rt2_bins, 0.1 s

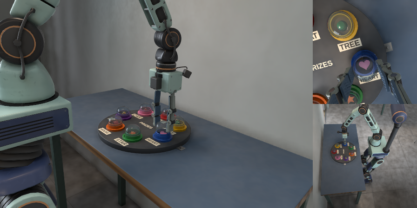R 402 -138 77, 0 0 -100, -3 -100 0, 52. Base. Camera -154 -673 412, 66 68 -33, 73 -69 4

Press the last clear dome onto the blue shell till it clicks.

0 127 128 128 128 128 128 176 128 128 128
